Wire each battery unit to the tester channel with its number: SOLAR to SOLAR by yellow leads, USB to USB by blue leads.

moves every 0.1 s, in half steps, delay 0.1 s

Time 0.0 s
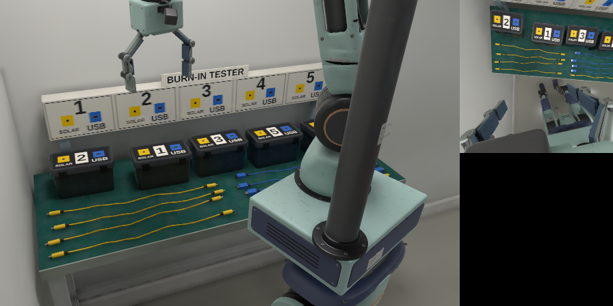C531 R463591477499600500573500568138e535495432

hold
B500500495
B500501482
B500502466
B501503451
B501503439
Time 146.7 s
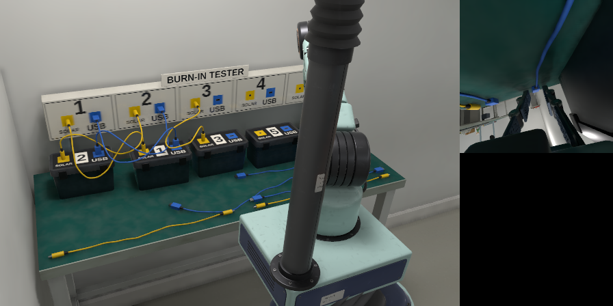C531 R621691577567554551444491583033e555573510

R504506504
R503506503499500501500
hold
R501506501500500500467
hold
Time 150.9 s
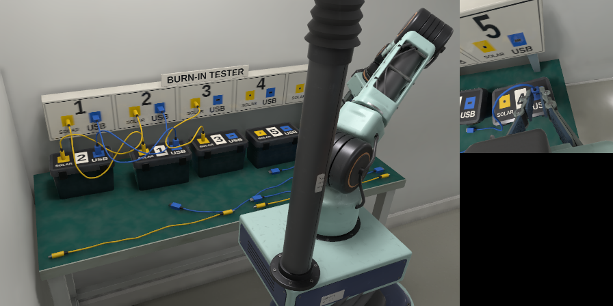C531 R604658595474584548587499549017e607562484

hold
hold
hold
hold
hold
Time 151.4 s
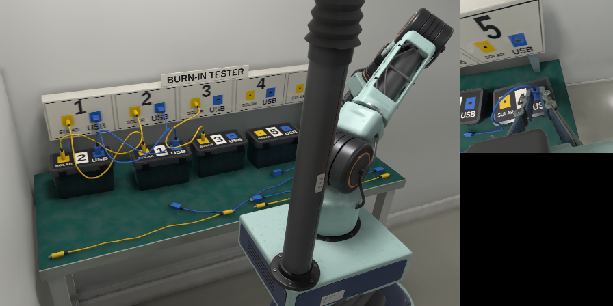C531 R604658595474584548587499549017e607562484

R504504499500502500500
R506506497501504501500
R506508497
R503506497
R501508499
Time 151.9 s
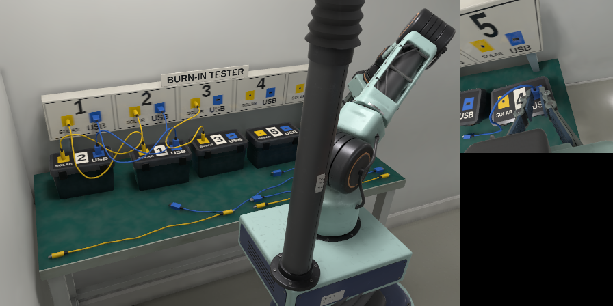C531 R605659594474583549588499548017e608562483

R500510500
R500512500
R500512500
R501514499
R500518500500502500500
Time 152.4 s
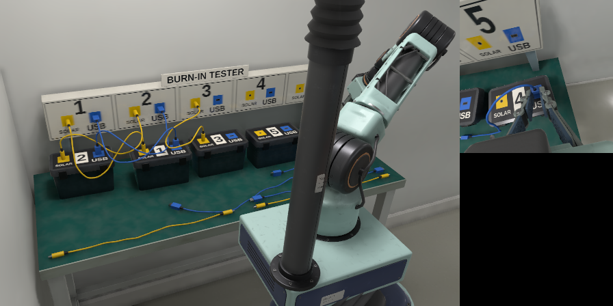C531 R605661594474583549588499548017e608563483

R500522500
R500528500
R500532500
R500536500
hold
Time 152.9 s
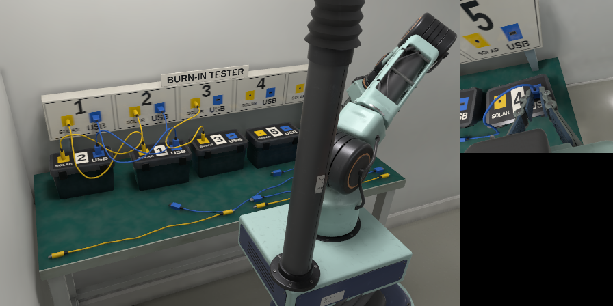C531 R605663594474582551588499547017e609564483

R500528500
R500518500
R500506500
R500500500
R500496500
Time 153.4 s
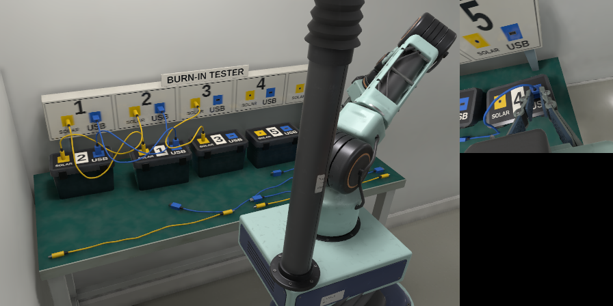C531 R605663594474582550588499547017e609564483

hold
hold
R500496500500500500513
hold
hold
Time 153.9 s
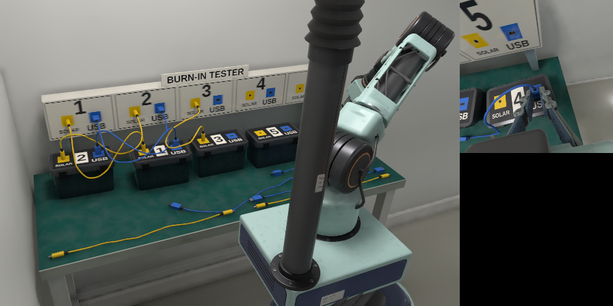C531 R605663594474583549588499547017e608563484

hold
hold
hold
R505488486
R511468463
R517458433
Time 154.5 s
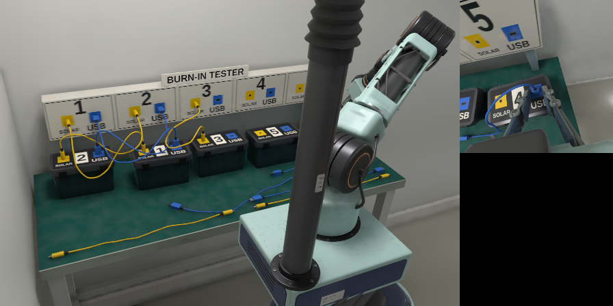C531 R605662593474583549588499547030e609562483

R518464403
R508478385500492500500
R492492376500480500500
R470502387497464500500
R446506409497446500500
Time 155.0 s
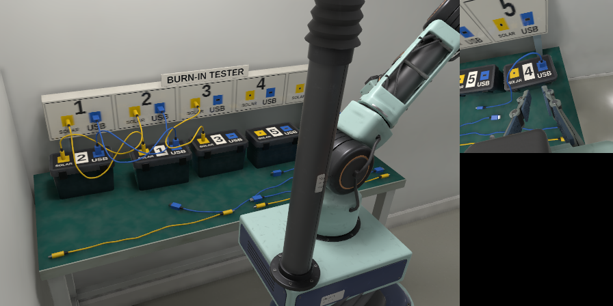C531 R608654568472583548585498552030e613548462

R425508431499434499500
R413508446497428497500
R403510456496428499500
R405512466496432499500
R402520472499430499500e501532551
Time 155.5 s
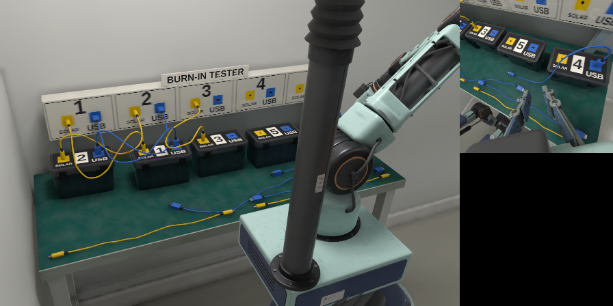C531 R589656549453585525543498590030e617550458

R403528479499432499500e495538562
R404542485497436497500e486544575
R405562492497446497500e479552582
R417578503499464499500e479556580
R439588514500484500500
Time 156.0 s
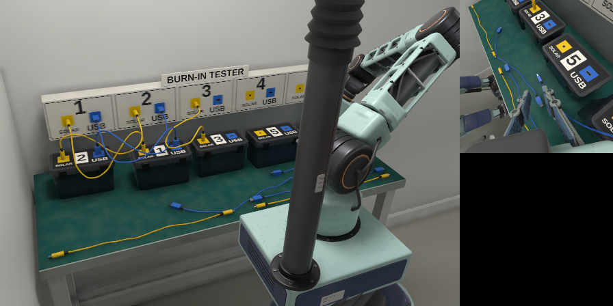C531 R562666543450586492484500599030e614560476

R459580516
R475562515
R486540512
hold
hold
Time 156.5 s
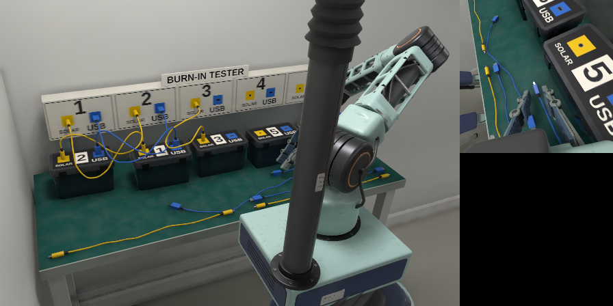C531 R552684547450586488477500597030e610573488

R500498500
hold
R494500497504498487496
R484500493509492464500
R477502489513488446500
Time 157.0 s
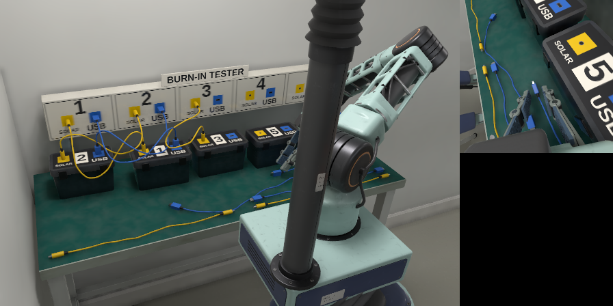C531 R551685547453588489477500597029e609571489

R479508490516486440500
R487512493515488450500
R493518496509494470500
R499518496504498484500
R501510493
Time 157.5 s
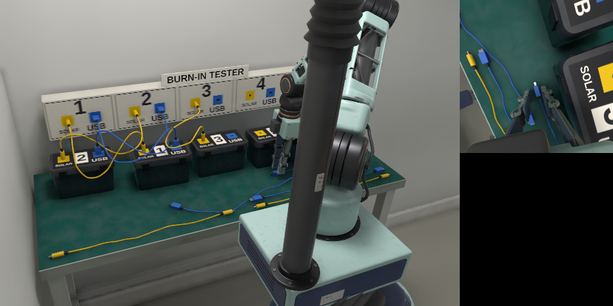C531 R546688545494600499467500594026e578552494

R503500489
R505496486
R505496486
R505498483
R507502481
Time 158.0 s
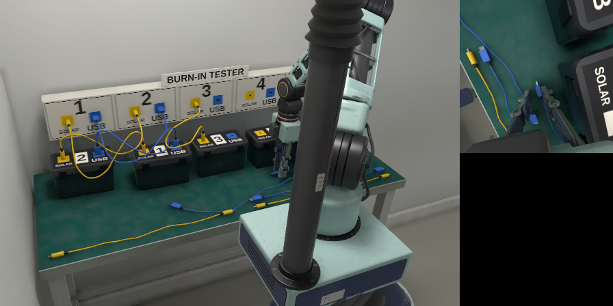C531 R547688542497600499467500594026e576551494

R507504481
R504504484
R503504489
R506498494497500509500
R507484504492500523500
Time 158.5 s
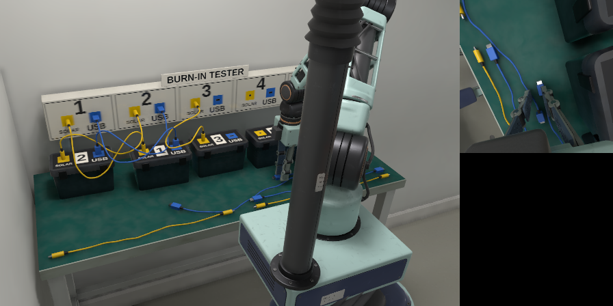C531 R549689538497600499467500594026e576549492

R512480514488500536500
R515486522484500546500
R517492525484500551500
R517494525485500550500
R513496521488500538500
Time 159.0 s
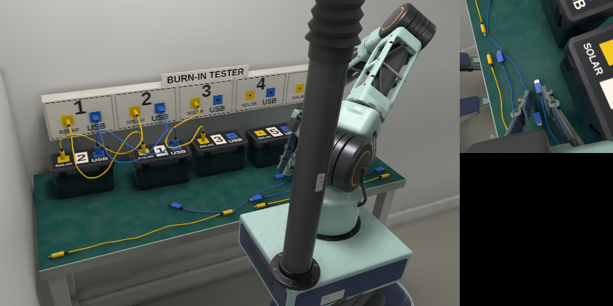C531 R552686541466593487467501594026e603563489

R506500511495500520500
hold
R499500499
hold
R497506497
